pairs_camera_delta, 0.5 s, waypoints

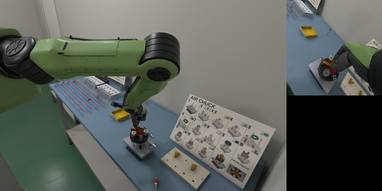R -33 150 790, -6 88 48, 39 -42 82, 1, tips 15 35 124, 16 57 126, 7 45 63, -10 43 56. Base. Camera 678, 3 -88 -47

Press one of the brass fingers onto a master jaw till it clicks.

position x=+0 y=+0 z=+0 rotation rx=+0.0 ry=+0.0 rz=+0.1 grip=+8 thumb thumb_x=+0 thumb_y=-6 thumb_z=+0 index index_x=-1 index_y=+7 index_z=+0 middle middle_x=+0 middle_y=-1 middle_z=+2 ring ring_x=+0 ring_y=+0 ring_z=+2
